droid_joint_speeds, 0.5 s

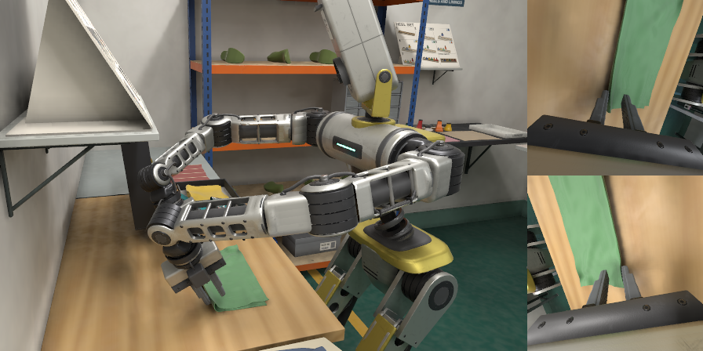R joints 88 29 -102 73 -61 85 -42, 452 -121 30, -40 24 -88, 90 -9 -43, 24. L joints 88 15 -104 57 -60 91 -55, 473 79 29, -45 -15 -88, -89 10 44, 24. Torso joints 342. Base. Camera 710 824 531, -40 -87 -30, -91 41 2

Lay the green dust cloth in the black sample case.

[0.16, 0.12, 0.01, 0.28, -0.04, -0.19, 0.62, 0.70, 0.19, 0.20, 0.02, 0.21, 0.01, -0.01, 0.01, 0.74, -0.004, 0.000, 0.000, 0.000]
